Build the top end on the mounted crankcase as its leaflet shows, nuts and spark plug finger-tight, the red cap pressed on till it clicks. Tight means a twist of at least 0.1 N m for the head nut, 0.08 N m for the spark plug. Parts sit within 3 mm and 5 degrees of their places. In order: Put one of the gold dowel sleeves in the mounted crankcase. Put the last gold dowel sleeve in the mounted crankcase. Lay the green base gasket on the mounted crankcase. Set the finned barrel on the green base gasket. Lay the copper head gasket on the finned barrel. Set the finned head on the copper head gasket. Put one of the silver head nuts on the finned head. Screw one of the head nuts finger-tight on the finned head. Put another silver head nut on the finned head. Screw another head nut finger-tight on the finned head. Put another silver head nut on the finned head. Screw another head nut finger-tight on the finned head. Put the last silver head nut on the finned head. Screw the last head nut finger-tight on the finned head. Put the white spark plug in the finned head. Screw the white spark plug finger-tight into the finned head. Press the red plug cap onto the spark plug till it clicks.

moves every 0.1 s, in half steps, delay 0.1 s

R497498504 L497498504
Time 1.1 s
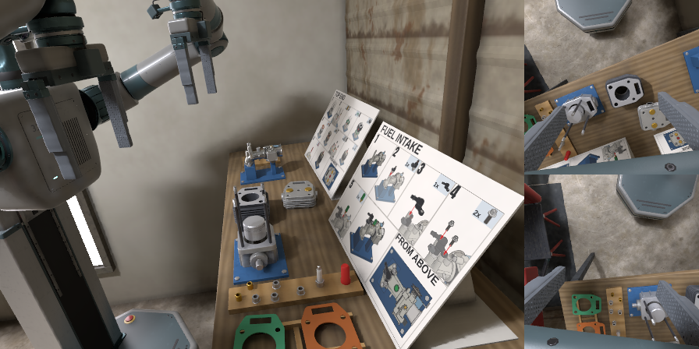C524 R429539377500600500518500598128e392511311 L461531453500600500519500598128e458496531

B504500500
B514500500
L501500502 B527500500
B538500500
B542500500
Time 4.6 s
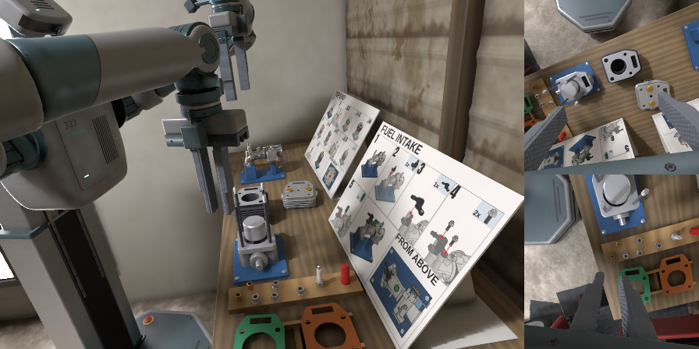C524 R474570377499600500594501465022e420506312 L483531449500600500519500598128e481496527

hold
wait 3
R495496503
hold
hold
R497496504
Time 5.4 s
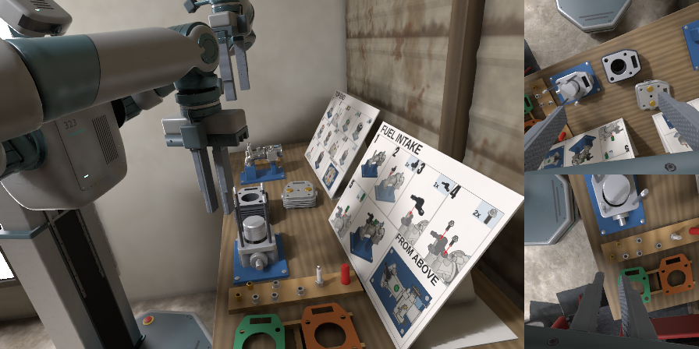C524 R474570377499600500594500465022e419506312 L483531449500600500519500598128e481496527

hold
hold
R498524501500512500500
R499556498500528500500
R498604496500554500500
R500640496501578497500
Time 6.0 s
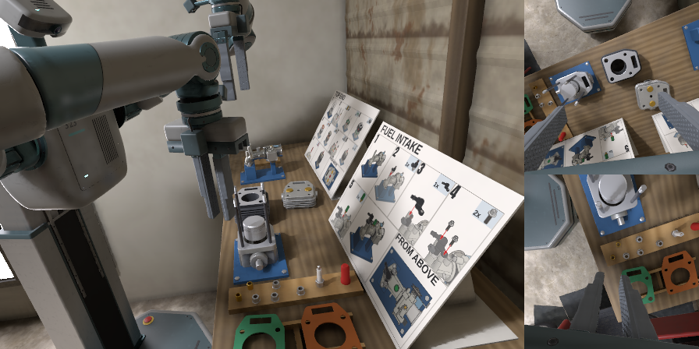C524 R474574377499600500590501457022e420508311 L483531449500600500519500598128e481496527

R498666496501594497500e511574490
R497674495502600499500e512578494
R496662497500590500500
R496642497500574500500
R497608499499548498500
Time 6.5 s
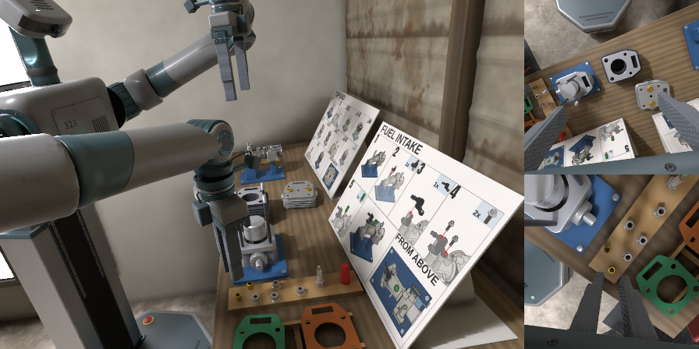C524 R474607376499600500548500412022e422522310 L483531449500600500519500598128e481496527

R498574501
R498540501
hold
hold
hold
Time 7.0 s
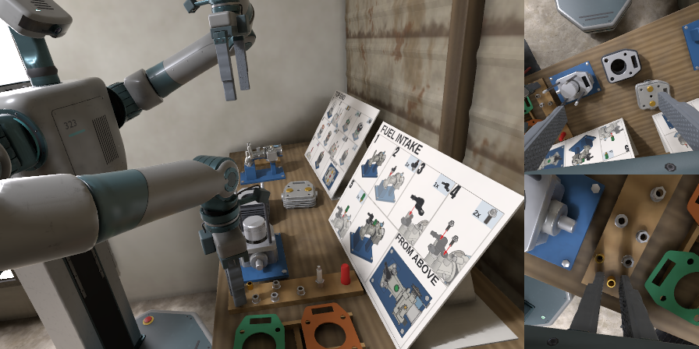C524 R474620375500600500534500406022e424530310 L483531449500600500519500598128e481496527

hold
R499500503500500500478 L493516508500482500500e493486517
L487536514500460500500e481466537
L478564523500426500500e476462553
R497494504 L472584528500396500500e481478555
R497470504 L471596531498376501500e488496551
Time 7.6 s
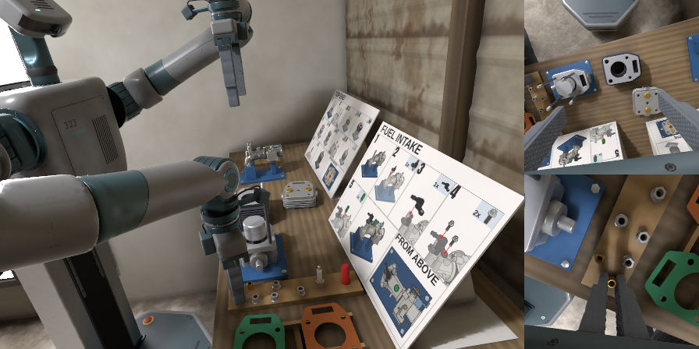C524 R474620375500600500534500406011e424530310 L482536450500600501501499600128e478491531

R499438507500498500500 L469600532498368501500e493506547
R502396526500486500500 L469600532498364501500e494508541
R503364550500472500500 L469598532498364501500e496514536
R504346574500456500500 L469596532498370501500e502524530
R506340587500446500500 L471592531498382501500
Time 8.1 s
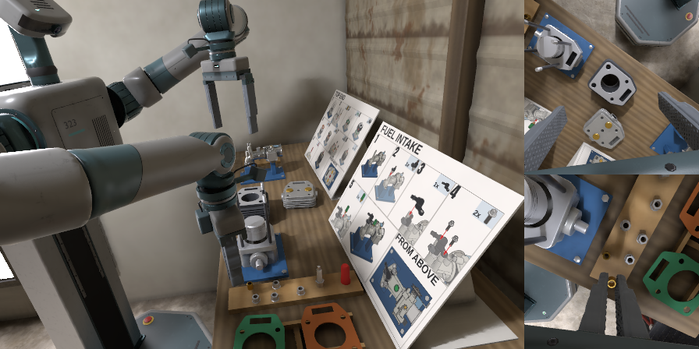C524 R474607379501600500539500408011e424523311 L476556456500600500422500562128e476491541

R507342593499440503500 L475576526500408500500
R506348591499442503500e545414565 L481556519500434500500
R505380588501456502500 L488532511500462500500
R503420580500472500500 L491514505
R502474555500486500500
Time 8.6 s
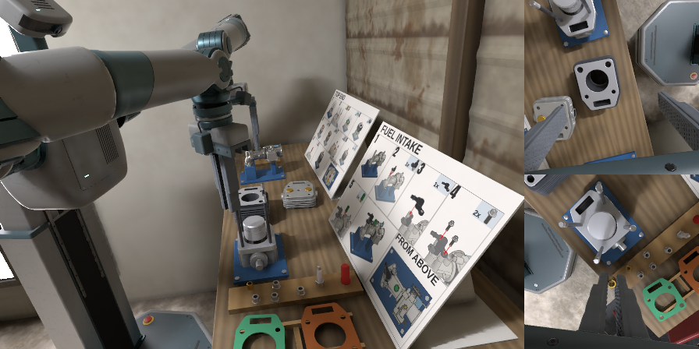C524 R476576396500600500570500429011e432506323 L472571460500600500400500505128e476494545

R500514531
R499526512
hold
hold
hold
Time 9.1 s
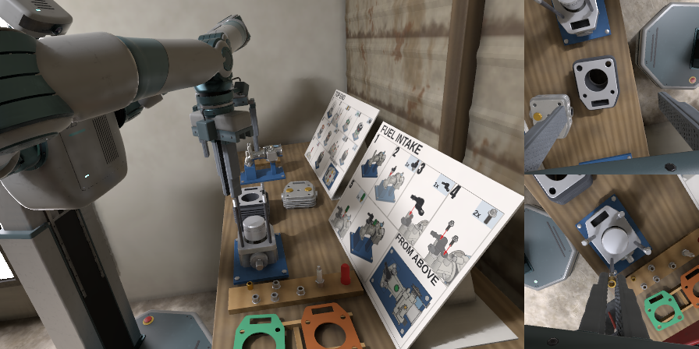C524 R476575403500600500575500434011e437505328 L472571460500600500400500502128e476495545

hold
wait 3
R499498498
hold
hold
hold
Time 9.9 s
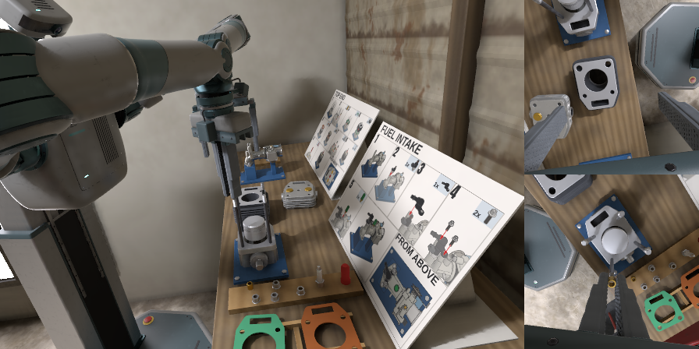C524 R476576403500600500575500433011e437505328 L471571460500600500400500502128e476495545

hold
R498504501
R496510502
R496516500
R497524499
R497544499
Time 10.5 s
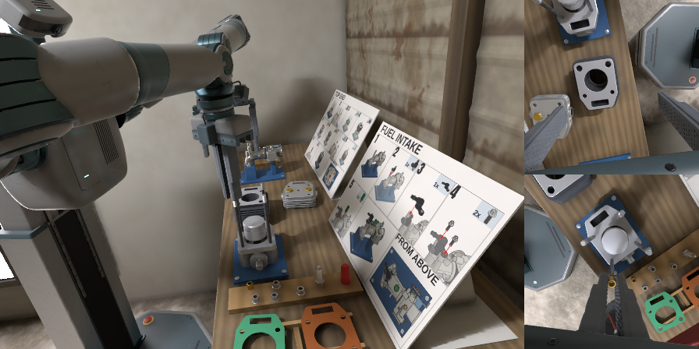C524 R476577403500600500575500433011e437506328 L471571460500600500400500502128e476495545

R497570499
R497590499e517550502
R497600499e516554501
R498604501e517558502
R497602499e514556502
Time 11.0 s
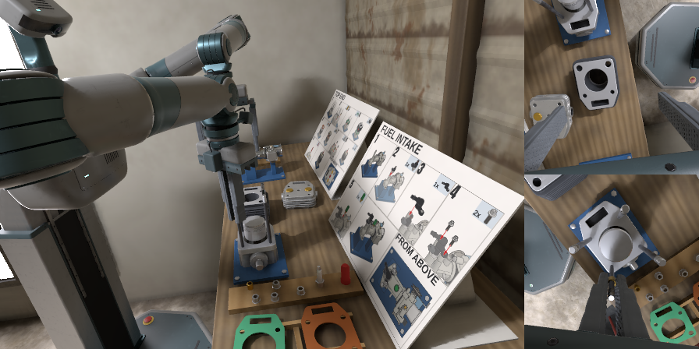C524 R476593403500600500575500433011e439513327 L471571460500600500400500502128e476495545

R498586501e512552501
R498564501
R497536499
hold
R498504501
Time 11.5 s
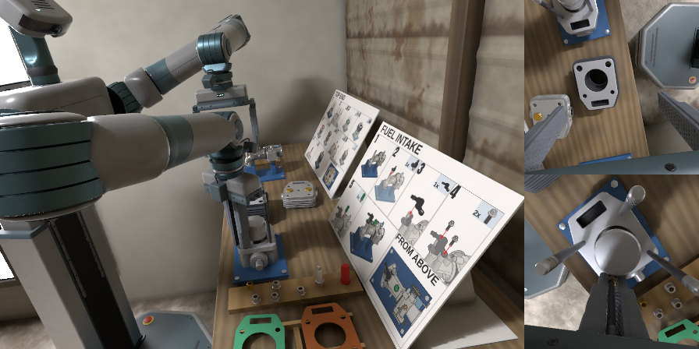C524 R476607403500600500575500433011e441522327 L471571460500600500400500502128e476494545

hold
hold
hold
R498498501500500500514
R498492501500500500511
R498472501
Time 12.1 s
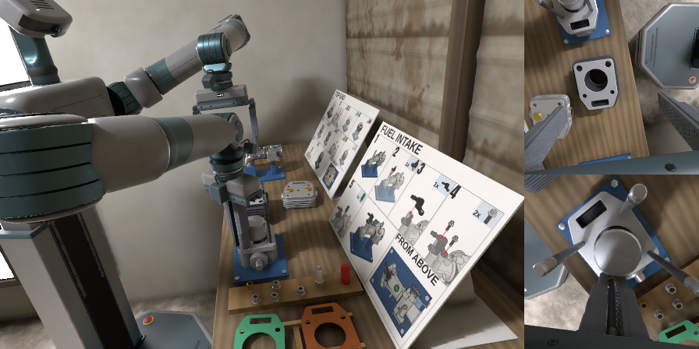C524 R476608403500600500575500433024e441523327 L471571460500600500400500502128e476494545

R498444501
R497402499
R497366499e481424498
R498342501
R498340496
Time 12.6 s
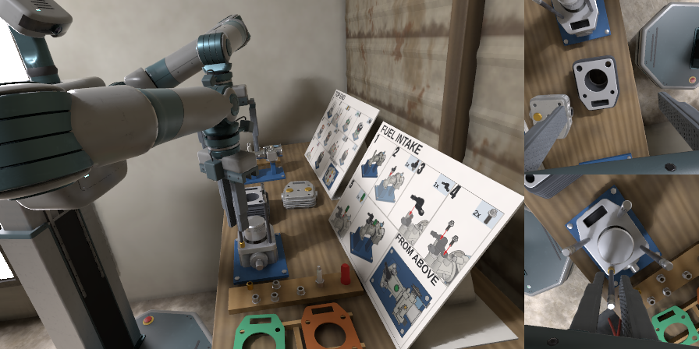C524 R476592403500600500575500433022e439516327 L471571460500600500400500502128e476495545

R500376478
R502430452500492500500 L498498501
R506510429500460500500
R508574419500424500500e473564451
R508616424498392501500e478582453
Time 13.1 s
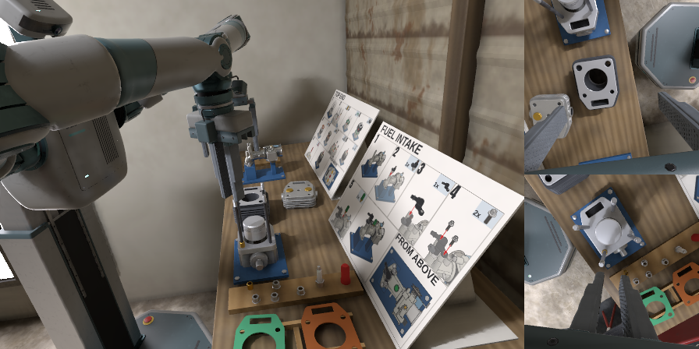C524 R477575396500600501581500442022e433506323 L471571461500600500400500502128e476495545

R508630433497376499500
R506634450499370498500
R503634462499372498500
R500616478499394498500
R500588487499424498500
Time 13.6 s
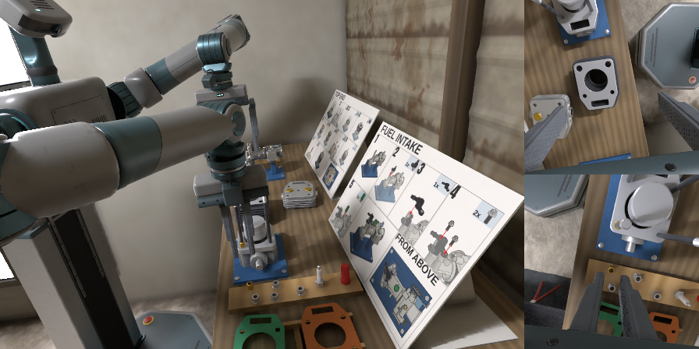C524 R479602384500600501597500523022e429523315 L471571460500600500400500502128e476495545

R499552494499456498500
hold
hold
hold
hold
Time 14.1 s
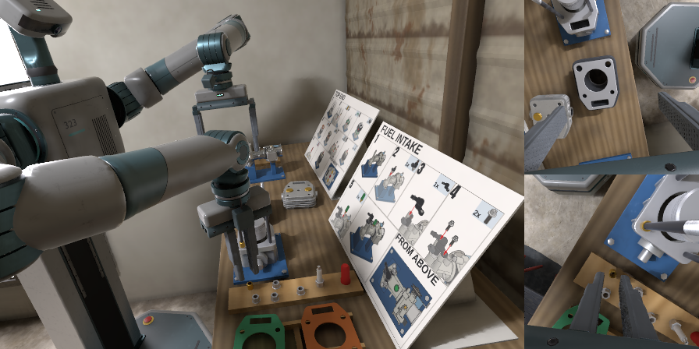C524 R479611382500600500588500547022e429530314 L471571460500600500400500502128e476494545

R499520503e508506507
R498538505
R498552505
R497548504
R499532503
R498516501
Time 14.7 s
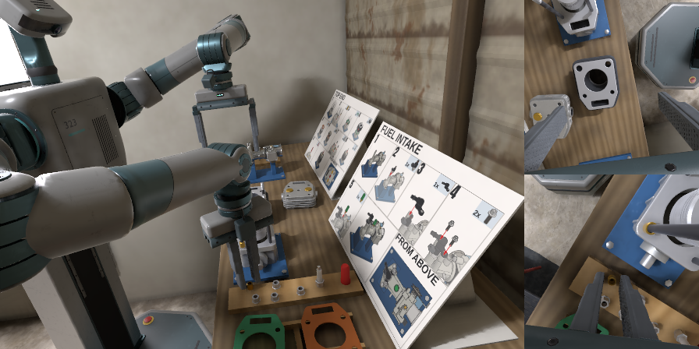C524 R479618383500600500588500547022e430533315 L471571460500600500400500502128e476494545

hold
hold
hold
R498500501500500500478
hold
hold
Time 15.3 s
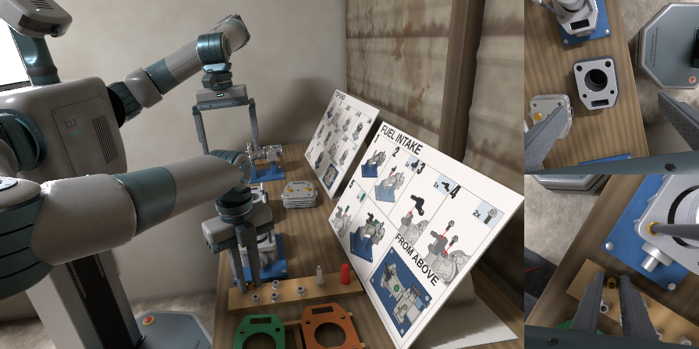C524 R479620383500600500588500547020e430535315 L471571460500600500400500502128e476494545

R498492501
R498470501
R502438504500498500500
R507394514500496500500
R514360527500490500500e518428522
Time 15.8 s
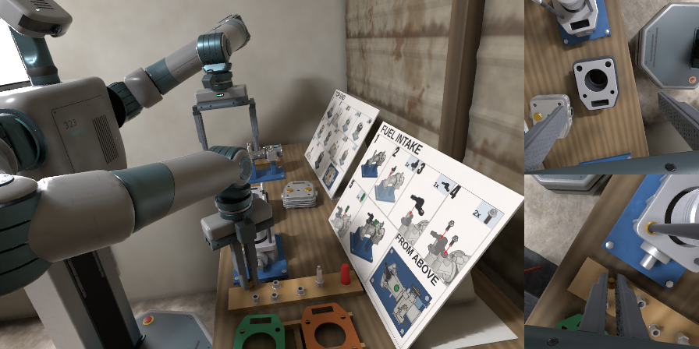C524 R479617383500600500588500547011e430533315 L471571460500600500400500502128e476494545

R524340546498476501500e530412536
R534336561498462501500e544412554
R542340573498454501500e550414566
R545350578500452500500
R544384576500462500500
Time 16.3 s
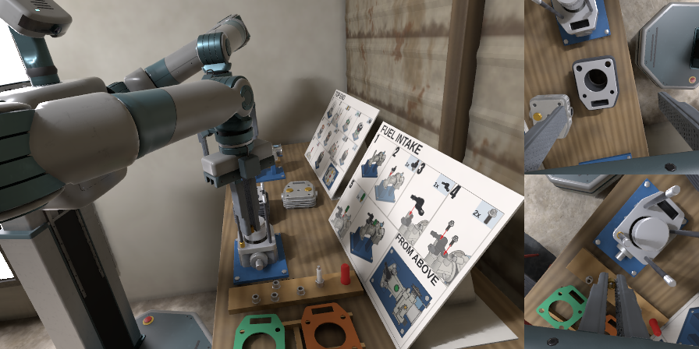C524 R485587392500600500578500562011e435517322 L471571460500600500400500502128e476494545

R538426570500476500500
R526478550
R514514527
R505524509
hold
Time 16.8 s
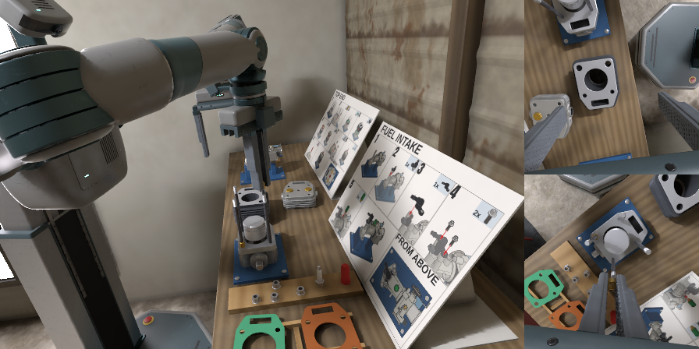C524 R492573404499600499567501575011e443510334 L471571461500600500400500502128e476494545

R498506501
hold
hold
hold
R496504500
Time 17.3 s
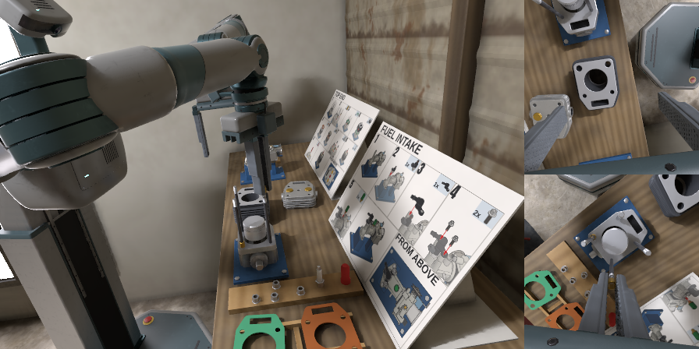C524 R492576404500600500567500575011e444511334 L471571460500600500400500502128e476494545

R496508500
R496514500
R498522501
R498542501
R498566501
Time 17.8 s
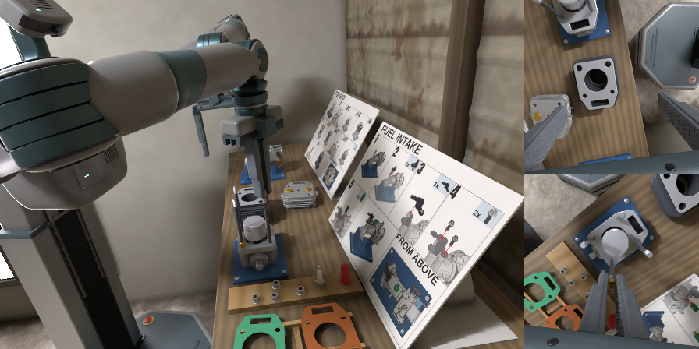C524 R492578404500600500567500575011e444512334 L471571460500600500400500502128e476494545

R497588499e506546495
R497600499
R497604499
R498602501
R498588501
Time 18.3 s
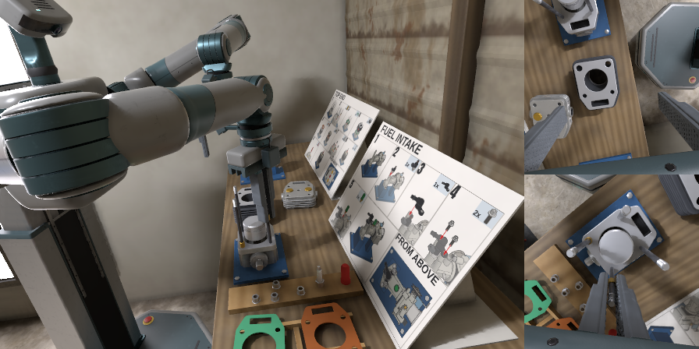C524 R492595404499600500567501575011e446521333 L471571460500600500400500502128e476494545

R498568501
R498538501
hold
hold
R496500500
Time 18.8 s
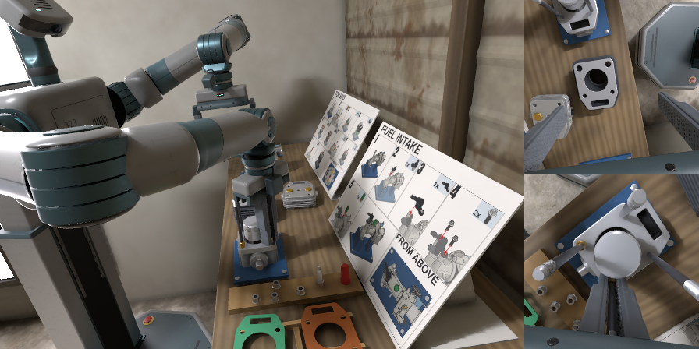C524 R492608404500600500567500575011e446529333 L471571460500600500400500502128e476494545

hold
hold
R498498501500500500515
R498492501500500500511
R498472501
R498442501
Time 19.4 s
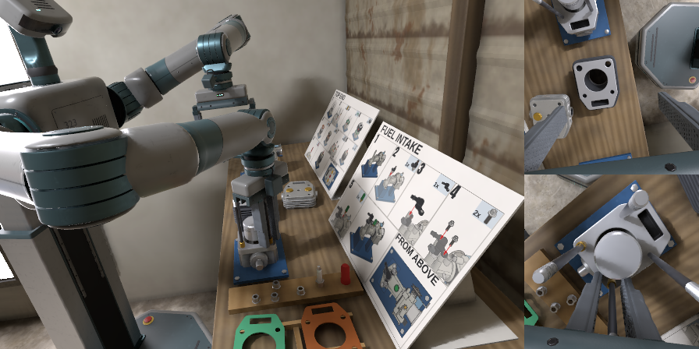C524 R492608404500600500567500575026e446529333 L471571460500600500400500502128e476494545

R498398501
R498360501e489420501
R497336499
R496334493
R491368464
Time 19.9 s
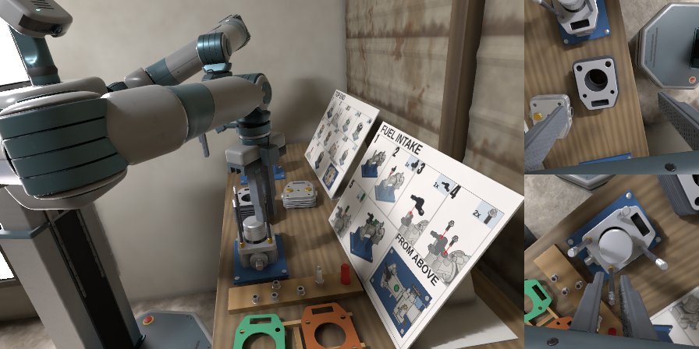C524 R492588404500600500567500575022e445517333 L471571460500600500400500502128e476494545

R485416431500506500500
R482488399500524500500
R479548380500544500500e437532422
R476590371501562502500e434552419
R474608367501574502500e427558419
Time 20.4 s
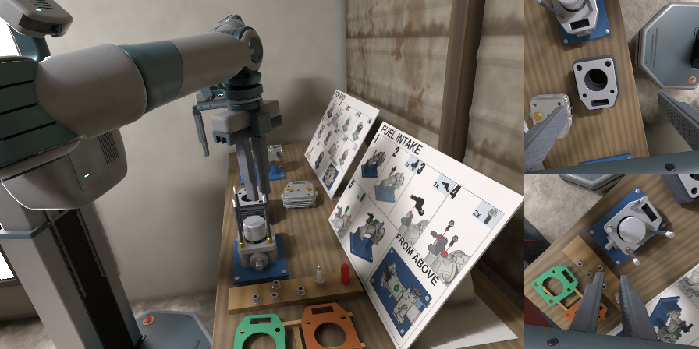C524 R490574391500600500574500567022e436511325 L471571461500600500400500502128e476494545

R474612367500580500500e425560424
R474612367500580500500
R476608371498576501500
R479600380498568501500
R482580404498552501500
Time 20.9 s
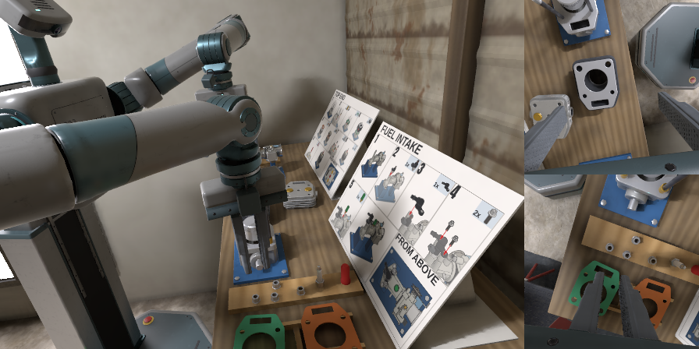C524 R486597364500600501598500520022e421523309 L471571460500600500400500502128e476494545

R486556433499536498500
R491532464
hold
hold
R498498501
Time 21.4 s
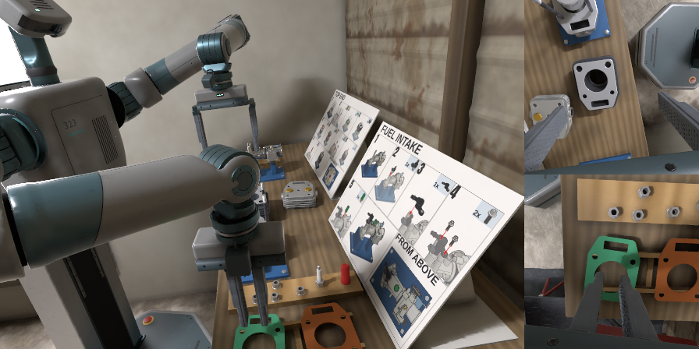C524 R484609350500600501600500495022e413529303 L471571460500600500400500502128e476495545

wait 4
R499496503
hold
hold
R499502503500500500540
R499510503500500500540
R499524503500500500540
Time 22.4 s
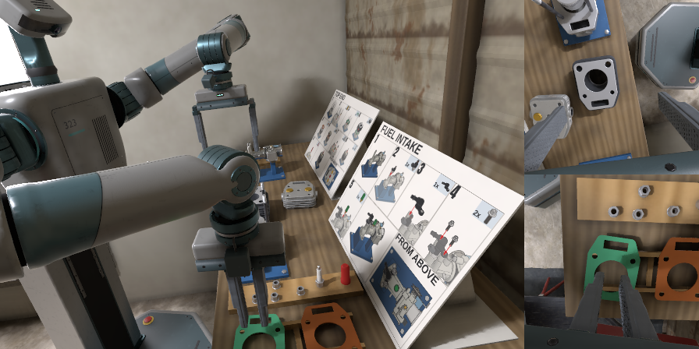C524 R484609350500600500600500495027e413529303 L471571460500600500400500502128e476495545

R499536503498500501540
R499542503
R499544503e513518507
R499542503e513514507
R499536503
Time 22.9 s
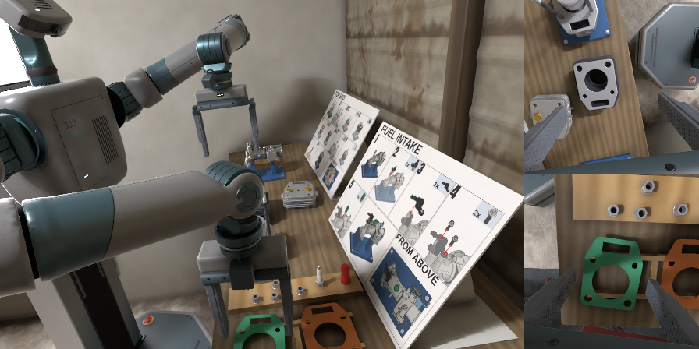C524 R484616350499600500600501495098e414533304 L471571460500600500400500502128e476495545

R499524503
hold
hold
hold
hold
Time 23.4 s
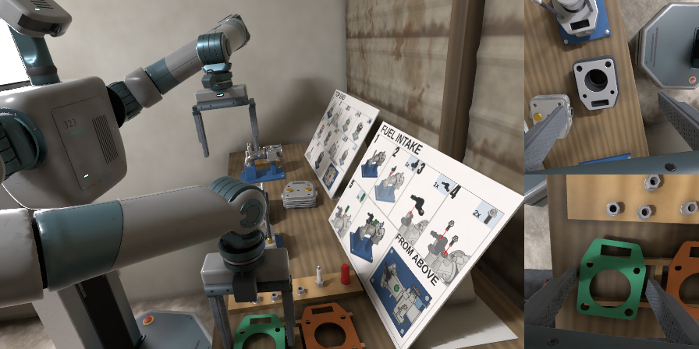C524 R484621350500600500600500495098e415534304 L471571460500600500400500502128e476494545

R498500501500500500460 L493508522
R498500501500500500460 L487522545
R498498501500500500460 L479540581
R497494504500500500490 L474550603
R497474504500500500490 L476548598
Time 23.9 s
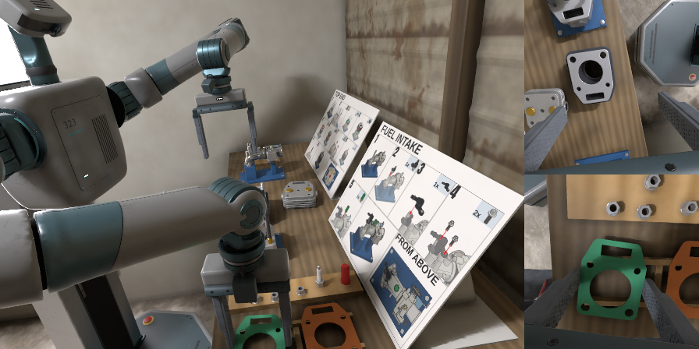C524 R484621350500600500600500495087e415534304 L469575468500600500400500502128e475497550

R497444504500500500490 L480536575
R499400503500498500500 L487520545e484516540
R499366503500496500500
R498342514500496500500e501430506
R498336535500494500500e513424516 L496500502
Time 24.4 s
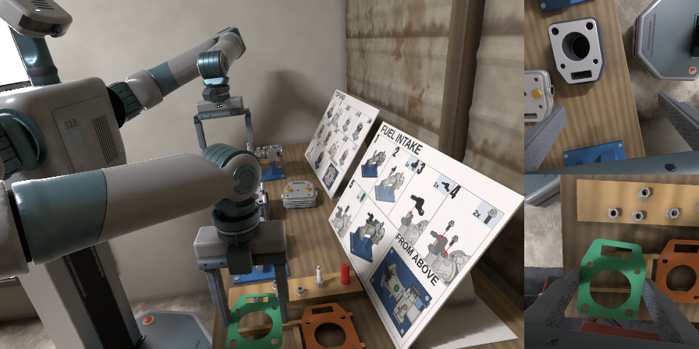C524 R484605351500600500600500496087e414529304 L466581480500600500400500502128e471502564

R498346566e531424529
R498364596500494500500e546430541
R498396627501494502500e564440555
R497424648501494502500
R498454663501494502500
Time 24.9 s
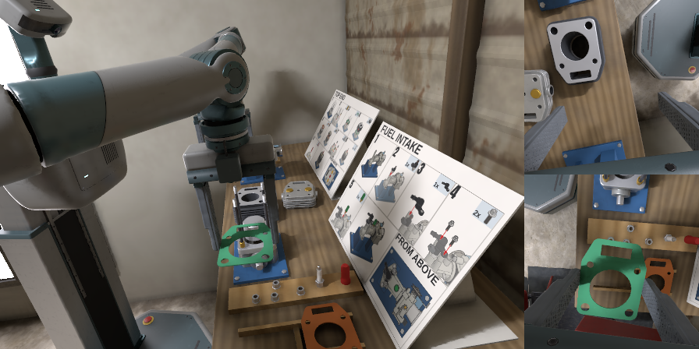C524 R484578367500600500600500500087e419514309 L466582480500600500400500502128e471502564

R497474668500494500500
R498488672500494500500e595474597
R497494668502494499500e591476602 L498498501
R497496652502494499500e579480597
R497498625e564488584
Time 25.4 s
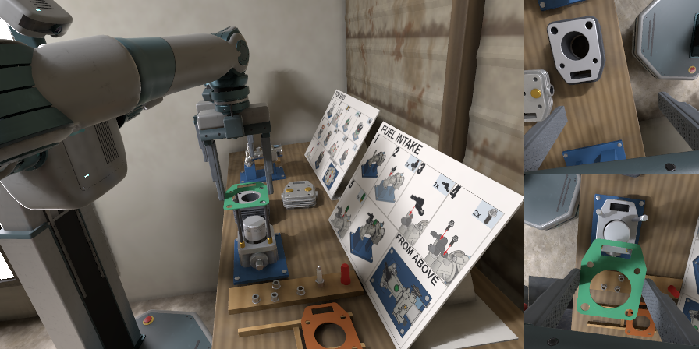C524 R484573400500600499600500504087e437507327 L466581480500600500400500502128e471502564

R497510585
R498520548
R497520520
R498512505
hold
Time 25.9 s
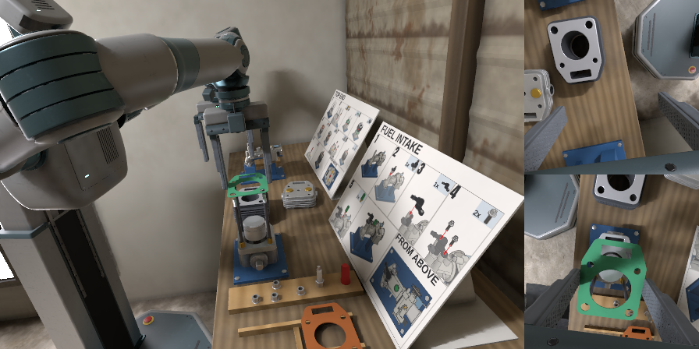C524 R483576415500600500600500505087e445506338 L466582480500600500400500502128e471502564

hold
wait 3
R496498497
R495500496
hold
hold
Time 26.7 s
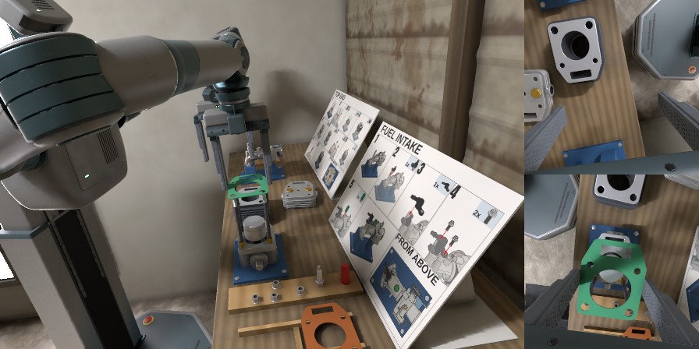C524 R483576414500600500600500505087e445507338 L466581480500600500400500502128e471502564

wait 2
R498504501500498500500
R501508502
R501514502
R500522500
R497544499
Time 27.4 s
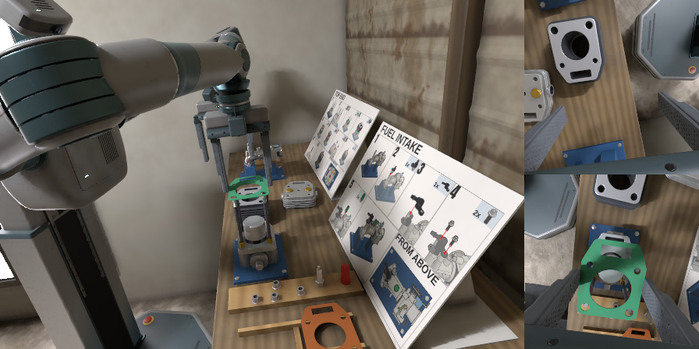C524 R483578415500600500600500506087e446508338 L466581480500600500400500502128e471502564

R497566499
R497586499
R497596499e514556502
R498598501500500500500e513552503
R497594499
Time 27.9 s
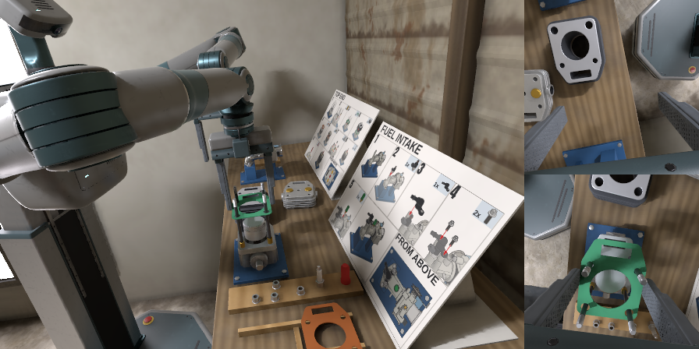C524 R484591415500600500600500506087e448515338 L466581480500600500400500502128e471502564

R497576499
R497556499
R497540499
R497528499
R498520501
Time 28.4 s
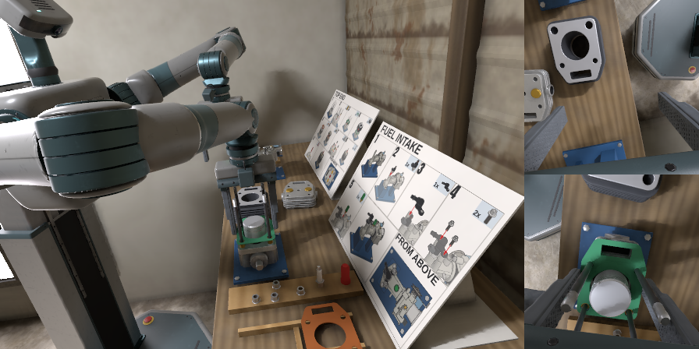C524 R483606414500600500600500506088e449523338 L466581480500600500400500502128e471502564

hold
hold
R497498499
hold
hold
R497498499500500500514 L499500498500500500488
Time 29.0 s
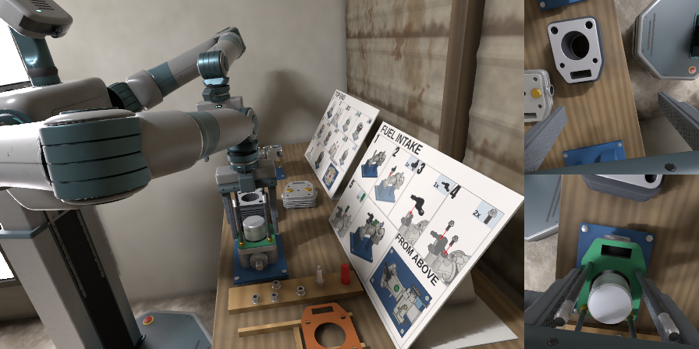C524 R483609415500600500600500506087e449525338 L466581480500600500400500502128e471502564

R497492499500500500511 L500500496
R497472499 L503504492
R499444498 L504506487
R500400500 L508512480
R497364499 L511514474
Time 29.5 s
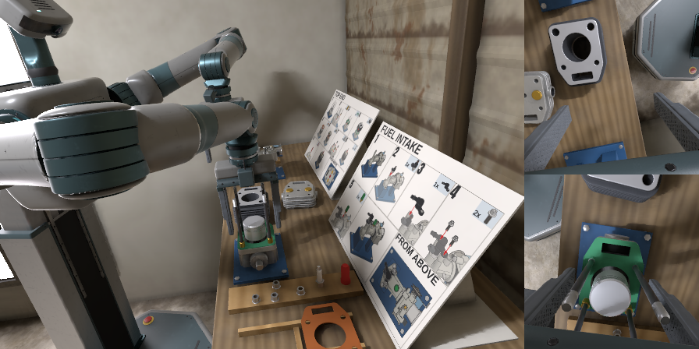C524 R484604415500600500600500506098e449523338 L467582479500600500400500502116e471503563

R497338499e484410504 L516518469
R499334494e480408506 L518522466
R509358470e475426495 L521524462
R524398442e472458481 L522526459
R539464410e468496460 L522526459
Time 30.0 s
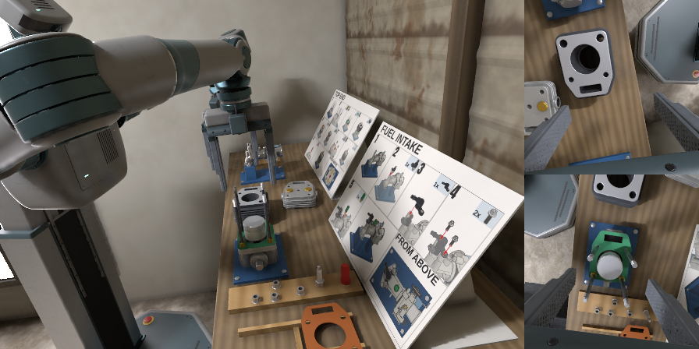C524 R485574412500600500600500506098e445507338 L471587472500600500400500502116e475505557

R550524387 L523526457
R556570372 L522524459
R560588368 L519522463
R559594366 L517520467
R560596368 L515518472
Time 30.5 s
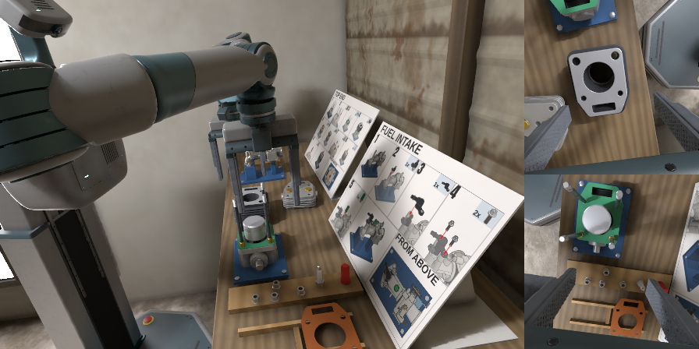C524 R496581390499600500600501506098e439512328 L476592464500600500400500502116e480508548

R560596368 L512516476
R558598369 L510514479
R556594372 L510510484
R553588380e495550491 L507508487
R544568406 L504504491
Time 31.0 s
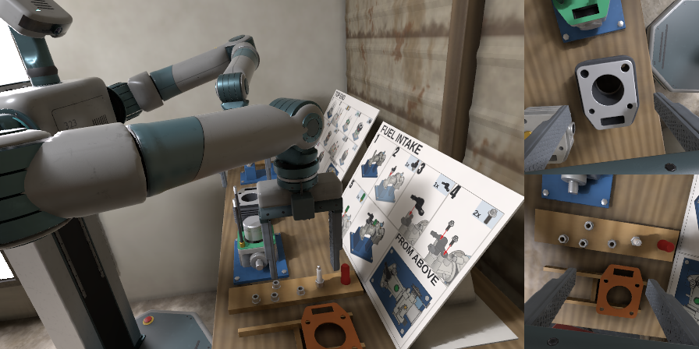C524 R509600363499600501600501506098e435525321 L479595460500600500400500502116e482510543

R530548433 L502502495
R517524464
R508510485
hold
hold
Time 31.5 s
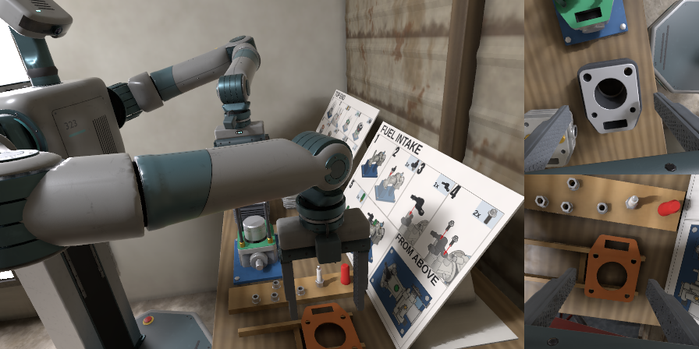C524 R514609352499600500600501506098e435530320 L479596458500600500400500502116e482511542

hold
hold
hold
R497496504
R498496505
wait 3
